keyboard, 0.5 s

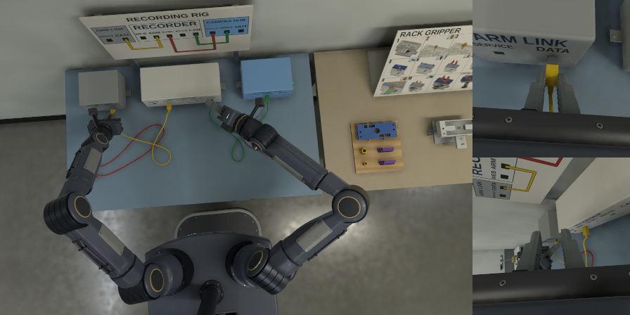R -81 1128 305, -74 36 57, 44 90 1, 25. L -482 1325 312, -4 77 63, 100 0 6, 15. Base. Camera 1378, 0 99 11, 100 0 0

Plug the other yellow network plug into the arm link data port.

L> a1 r2 w22 i1 x15
